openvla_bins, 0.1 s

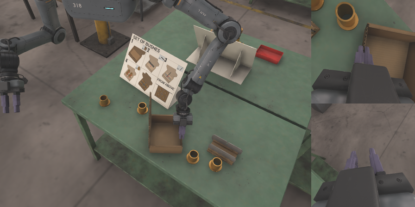R -602 27 954, 7 100 -1, -100 7 -7, 32. L 134 168 1185, -2 94 34, -100 -2 1, 3. Base. Camera 1093, 1 -63 -78

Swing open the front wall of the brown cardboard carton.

128 128 128 128 128 128 86 129 123 132 128 116 114 1 128 128 128
